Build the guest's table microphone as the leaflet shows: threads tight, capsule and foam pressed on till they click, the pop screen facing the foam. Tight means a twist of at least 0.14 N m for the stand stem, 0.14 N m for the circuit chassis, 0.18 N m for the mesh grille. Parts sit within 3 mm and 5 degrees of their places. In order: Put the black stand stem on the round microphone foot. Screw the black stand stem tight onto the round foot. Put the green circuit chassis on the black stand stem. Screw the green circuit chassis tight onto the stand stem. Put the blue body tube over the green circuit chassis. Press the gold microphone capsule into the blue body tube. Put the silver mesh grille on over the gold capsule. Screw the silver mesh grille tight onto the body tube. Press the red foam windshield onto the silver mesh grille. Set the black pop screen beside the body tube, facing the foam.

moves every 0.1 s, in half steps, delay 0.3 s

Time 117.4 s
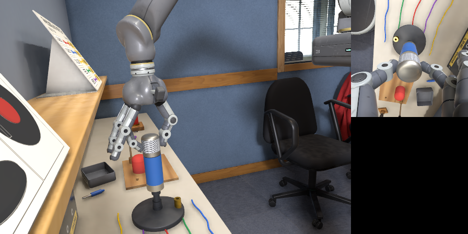C514 R479553405500600500403500477039t500467675i530601674m500530677r470598675e550420377

R503498503500608500500t500535486i500494503e506538455
R503500503499608498500
R504500502499608498500
R504498502500608500500i500497501e509544461
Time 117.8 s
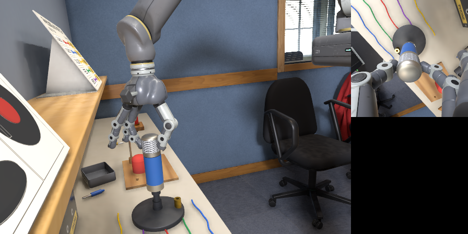C514 R479553406499600500418500558039t500467675i530599675m500530677r470597676e552428367

R504498502502610499500
R504498502499610498500
R504500502499608498500
R506498500500608500500e508546472
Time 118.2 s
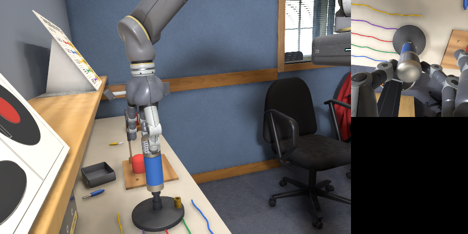C514 R479553406500600500489499599039t500467675i530594676m500530677r470597676e553438358

R504498499500606500500
R504500499500604500500e507546478
R504500499498604501500
R504498499498604501500e507550481
